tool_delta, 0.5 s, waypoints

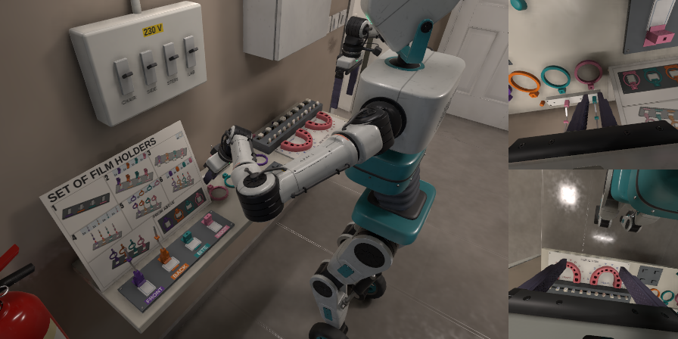R 347 573 1148, 0 100 0, -59 0 -81, 128. L -143 737 861, -42 85 32, -60 0 -80, 22. Base. Camera 795, 1 63 78, 100 -2 0

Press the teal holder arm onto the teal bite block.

R500500500 L487500521500497500500 B500500500
